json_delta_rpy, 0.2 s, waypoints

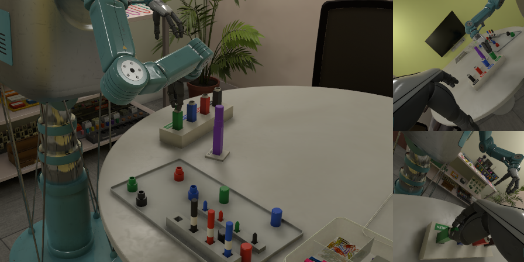R 240 -322 125, 0 0 -100, 31 95 0, 9, tips 15 34 125, 21 59 126, 3 59 126. L 479 -11 234, 1 -26 -97, -4 97 -26, 96, tips 15 12 123, 21 -106 124, 4 -106 125. Base. Camera -721 -1360 747, 64 63 -45, 71 -70 2

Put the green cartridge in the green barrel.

{"right": {"position": {"x": -1.0, "y": -1.8, "z": 5.3}, "rotation": {"roll": 0.1, "pitch": 0.2, "yaw": -0.5}, "grip": 0.14, "thumb": {"thumb_x": 0.2, "thumb_y": -1.2, "thumb_z": 0.0}, "index": {"index_x": 0.0, "index_y": 2.4, "index_z": 0.0}, "middle": {"middle_x": 0.0, "middle_y": 2.5, "middle_z": 0.0}}, "base": {"forward": -0.2, "left": -0.1, "turn_left": 0.0}}
